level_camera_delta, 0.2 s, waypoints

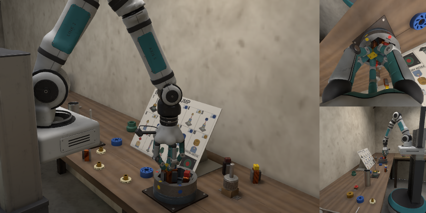R 38 508 1035, 0 100 1, 77 -1 64, 16, tips 0 -17 146, 17 -5 146, 9 13 146, -9 13 146, -16 -5 146. Base. Camera 638, 1 28 96, 100 -2 0

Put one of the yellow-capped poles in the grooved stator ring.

R500530500500500500485t500509495i487503493m500492496r499493497l514502492 B500500500
